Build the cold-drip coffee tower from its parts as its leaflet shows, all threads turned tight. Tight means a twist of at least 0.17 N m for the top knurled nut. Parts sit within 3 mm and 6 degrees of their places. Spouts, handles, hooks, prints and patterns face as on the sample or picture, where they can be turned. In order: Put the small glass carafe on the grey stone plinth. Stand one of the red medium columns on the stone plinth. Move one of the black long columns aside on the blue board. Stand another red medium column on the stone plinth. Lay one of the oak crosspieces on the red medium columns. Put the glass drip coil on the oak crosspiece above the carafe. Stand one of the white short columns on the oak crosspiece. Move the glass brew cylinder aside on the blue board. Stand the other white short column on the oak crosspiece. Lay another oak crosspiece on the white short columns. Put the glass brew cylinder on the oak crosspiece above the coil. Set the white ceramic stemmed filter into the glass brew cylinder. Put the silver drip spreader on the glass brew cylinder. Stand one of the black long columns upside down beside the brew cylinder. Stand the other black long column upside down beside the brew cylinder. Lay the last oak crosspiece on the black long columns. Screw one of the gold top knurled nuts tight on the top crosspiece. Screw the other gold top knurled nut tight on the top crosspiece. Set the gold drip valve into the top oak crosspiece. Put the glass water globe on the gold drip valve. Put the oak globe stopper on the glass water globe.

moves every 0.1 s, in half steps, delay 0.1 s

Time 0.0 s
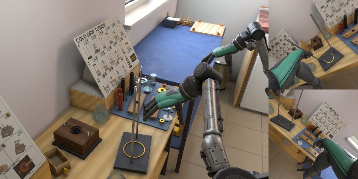C534 R598631483501600499404501529096t515488623i521606624m504606625r487607622l472604602e673648478 L533636410500600500596500471096t515512623i521394624m504394625r487393622l472396602e553609319

hold
L498500492
L494500478
L486498453
L478498424
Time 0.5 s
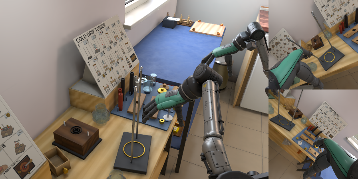C534 R598631483501600499404501529096t515488623i521606624m504606625r487607622l472604602e673648478 L532636407499600500596501471096t515512623i521394624m504394625r487393622l472396602e553609318

L470500404
L468500391e524498395
L467500389
L467498389
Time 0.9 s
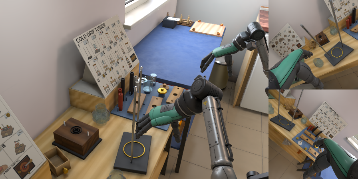C534 R598631483501600499404501529096t515488623i521606624m504606625r487607622l472604602e673648478 L526636387499600500596501471096t515512623i521394624m504394625r487393622l472396602e556610300

L466500392
L465500390
L469498397
L473498409
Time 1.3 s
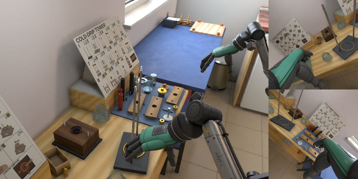C534 R598631483501600499404501529096t515488623i521606624m504606625r487607622l472604602e673648478 L519636364499600500596501471096t515512623i521394624m504394625r487393622l472396602e566609280

L480500435
L488500465
L496500486
hold
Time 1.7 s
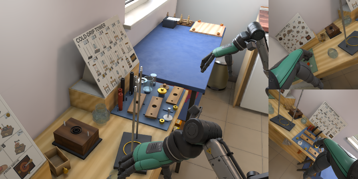C534 R598631483501600499404501529096t515488623i521606624m504606625r487607622l472604602e673648478 L516636353499600500596500471096t515512623i521394624m504394625r487393622l472396602e573608269

hold
hold
B502499499
B508498497
B516496494
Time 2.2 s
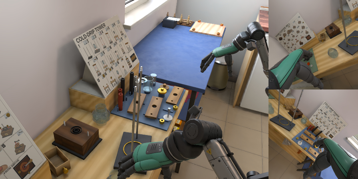C534 R598631483501600499404501529096t515488623i521606624m504606625r487607622l472604602e673648478 L516636352499600500596500471096t515512623i521394624m504394625r487393622l472396602e574608269

B523494491
B530491489
L495502503 B535490487
B539488485
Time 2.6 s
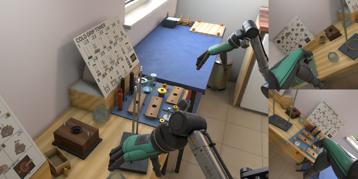C534 R593631489500600500405501531096t515488623i521606624m504606625r487607622l472604602e668648483 L508636360499600500595501469096t515512623i521394624m504394625r487393622l472396602e564608276

B541488484
B542488484
B540489485
B537489486
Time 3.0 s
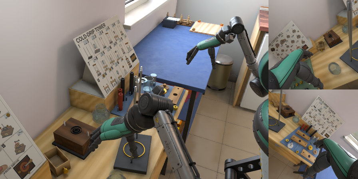C534 R584631501501600499406501535096t515488623i521606624m504606625r487607622l472604602e658648492 L493636377499600500593500464096t515512623i521394624m504394625r487393622l472396602e545608290

B533490487
B528492489
B521494492
B513497495
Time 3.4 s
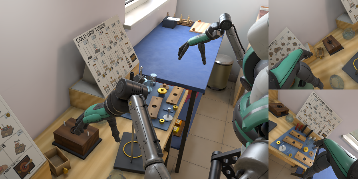C534 R576631512501600499408501539096t515488623i521606624m504606625r487607622l472604602e650648499 L481636391500600500592500461096t515512623i521394624m504394625r487393622l472396602e530608302

hold
hold
hold
hold
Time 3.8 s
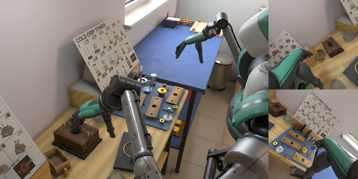C534 R574631514501600499408501540096t515488623i521606624m504606625r487607622l472604602e649648501 L478636394500600500592500460096t515512623i521394624m504394625r487393622l472396602e526608305

hold
hold
hold
hold
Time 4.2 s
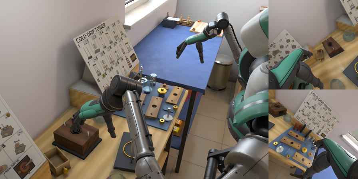C534 R575631514501600499408501540096t515488623i521606624m504606625r487607622l472604602e649648501 L478636394500600500592500460096t515512623i521394624m504394625r487393622l472396602e526608305

hold
E506496
E517488
E525483
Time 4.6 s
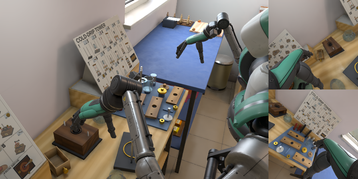C534 R575631514500600499408501540096t515488623i521606624m504606625r487607622l472604602e649648501 L478636394499600500592500460096t515512623i521394624m504394625r487393622l472396602e526608305

E521485
hold
hold
hold
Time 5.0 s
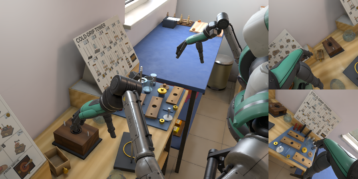C534 R575631514501600499408501540096t515488623i521606624m504606625r487607622l472604602e649648501 L478636394499600500592500460096t515512623i521394624m504394625r487393622l472396602e526608305

hold
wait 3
R497498499
R491496496501496502500
R479492492501492502500
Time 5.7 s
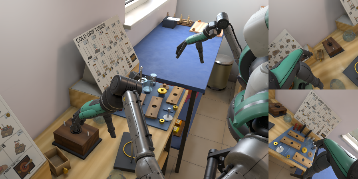C534 R574631514500600499408501540096t515488623i521606624m504606625r487607622l472604602e649648501 L478636394499600500592500460096t515512623i521394624m504394625r487393622l472396602e526608305

R468488487502488503500
R458484482503486505500
R450482480503484505500
R445480476505482504500
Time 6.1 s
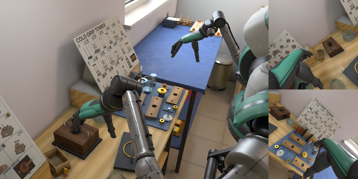C534 R567628511498600501405498531096t515488623i521606624m504606625r487607622l472604602e646645505 L478636394499600500592500460096t515512623i521394624m504394625r487393622l472396602e526608305

R441480471505480504500
R439480467505478504500
R441482466506478501500
R445486468506482501500e476444534
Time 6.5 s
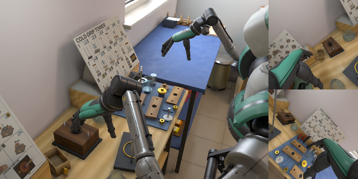C534 R555624505496600505402495517096t515488623i521606624m504606625r487607622l472604602e641637512 L478636394499600500592500460096t515512623i521394624m504394625r487393622l472396602e526608305

R449492475504484500500e487438532
R456498483503488498500e494434528
R464502495504492495500e499430524
R471508506502498496500e509428518
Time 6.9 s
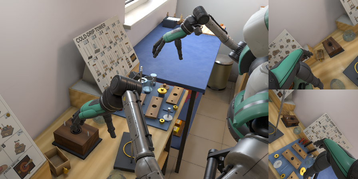C534 R545623501498600508400498506096t515488623i521606624m504606625r487607622l472604602e637624519 L478636394499600500592500460096t515512623i521394624m504394625r487393622l472396602e526608305

R479512520500504496500e520428513
R489514535500510496500e527430509
R500516549498516497500e533434503
R509518563494520499500e543440497
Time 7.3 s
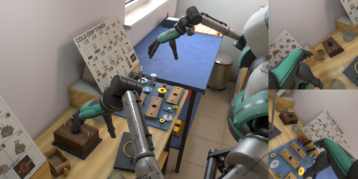C534 R542626506503600509401502510096t515488623i521606624m504606625r487607622l472604602e640609522 L478636394500600500592500460096t515512623i521394624m504394625r487393622l472396602e526607305

R518516571493524500500e550446493
R527516577491526501500
R535516579490528504500e553462483 Le502500499
R540516579490530506500e555472482
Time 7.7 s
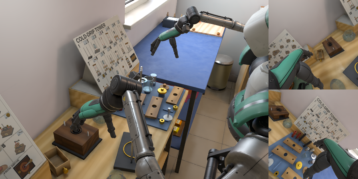C534 R546630521504600502404504527096t515488623i521606624m504606625r487607622l472604602e649598521 L478636394499600500592500460096t515512623i521394624m504394625r487393622l472396602e526607305

R543512577489530509500e553482479
R546518570488528507500e548492479
R548516565488526507500e541492479
R545516557491524508500e535498480
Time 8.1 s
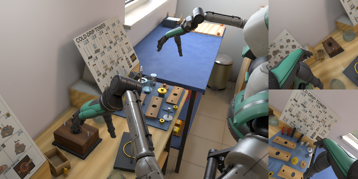C534 R555633536498600493412502547096t515488623i521606624m504606625r487607622l472604602e660594516 L478636394499600500592500460096t515512623i521394624m504394625r487393622l472396602e526607305

R541516547491522508500e535502480
R532512536493518507500e530506484
R526508526494514506500e519504488
R519508519495510503500
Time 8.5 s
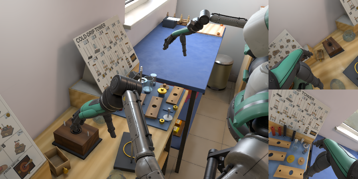C534 R562636545491599488419500559096t515488623i521606624m504606625r487607622l472604602e667594512 L478636394499600500592500460096t515512623i521394624m504394625r487393622l472396602e526607305

R511504510497506502500
hold
R500500500
hold
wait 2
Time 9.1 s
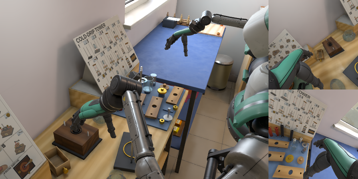C534 R564637547489598486422500562096t515488623i521606624m504606625r487607622l472604602e669594511 L478636394499600500592500460096t515512623i521394624m504394625r487393622l472396602e526607305

Lr500502501
Li501500500m501500500r500525500l501510505
Li502500500m502500500r501555484l504540505
Li502500500r502558458l507562483
Lr502536446l506550456
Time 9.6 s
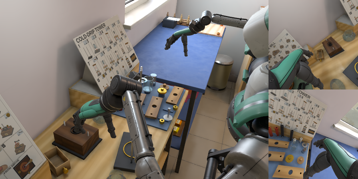C534 R564637547489598486422500562096t515488623i521606624m504606625r487607622l472604602e669594511 L478636394499600500592500460096t515512623i522395624m505394625r488438614l475425609e526607305

Lr501511464l503522457
Lr501501486l500502475
Lr500500497l500500494
L502500499t500497501i500506501m500503500r500500498l500500496
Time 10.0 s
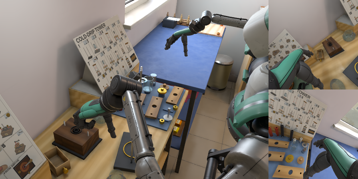C534 R564637547489598486422500562096t515488623i521606624m504606625r487607622l472604602e669594511 L478636394499600500592500460096t515512623i523394624m506394625r490460568l478461562e526607305

L506506494t500491501i500512501m500509500
L510516486t500488501i501514501m500512500
L518532477498500501500t500488500i501511500m500512500
L526550470495500503500t500490500i500504500m500511500
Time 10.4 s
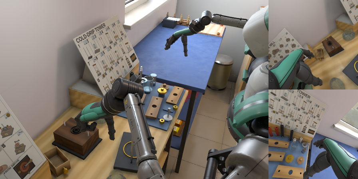C534 R564637547489598486422500562096t515488623i521606624m504606625r487607622l472604602e669594511 L480638392499600500592501460080t515502624i524408626m506404625r490460566l478461559e528608303

L533570470492500503500t500495500i500503500m500505500
L538584474490500504500t500496500i500501500m501500500
L539592480489500505500t500492500i500504500m500502500r500500499l501499499
L538592488489500505500t500499500i500499500m500501500r501500500l501499500
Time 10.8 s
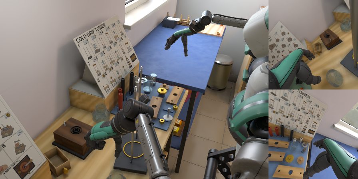C534 R564637547489598486422500562096t515488623i521606624m504606625r487607622l472604602e669594511 L486653386496600494592501460067t515494624i524412626m506411625r490460566l478461559e533609297

L533582493490500504500i500500499m500502500r500500501
L528568496494500501500i500499500r500500501l500500501
L520548497496500500500
L511532498
